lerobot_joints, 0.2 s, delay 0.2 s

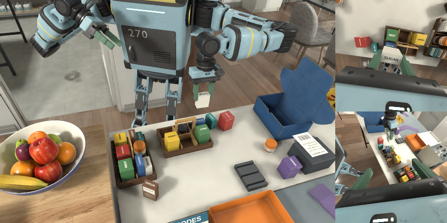R joints 73 35 -35 129 -86 78 -29, 351 -43 393, 8 81 -58, 91 18 38, 110. L joints 99 70 -85 133 -98 92 91, 357 307 225, 14 6 -99, 47 -88 1, 48. Torso joints 499. Base. Camera 1069 342 786, -71 -18 -68, -25 97 1
{"right_j1.pos": 72.8, "right_j2.pos": 35.4, "right_j3.pos": -35.3, "right_j4.pos": 129.0, "right_j5.pos": -86.1, "right_j6.pos": 78.3, "right_j7.pos": -28.7, "right_grip.pos": 100, "left_j1.pos": 98.8, "left_j2.pos": 69.8, "left_j3.pos": -84.6, "left_j4.pos": 132.9, "left_j5.pos": -97.8, "left_j6.pos": 92.3, "left_j7.pos": 90.6, "left_grip.pos": 44, "t1.pos": 499.3, "forward.pos": 0.0, "left.pos": 0.0, "turn_left.pos": 0.0}

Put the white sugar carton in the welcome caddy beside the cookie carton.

{"right_j1.pos": 72.8, "right_j2.pos": 35.4, "right_j3.pos": -35.3, "right_j4.pos": 129.0, "right_j5.pos": -86.1, "right_j6.pos": 78.3, "right_j7.pos": -28.8, "right_grip.pos": 100, "left_j1.pos": 87.8, "left_j2.pos": 67.6, "left_j3.pos": -90.4, "left_j4.pos": 138.7, "left_j5.pos": -111.9, "left_j6.pos": 86.9, "left_j7.pos": 102.7, "left_grip.pos": 35, "t1.pos": 499.5, "forward.pos": 0.1, "left.pos": -0.1, "turn_left.pos": 0.0}
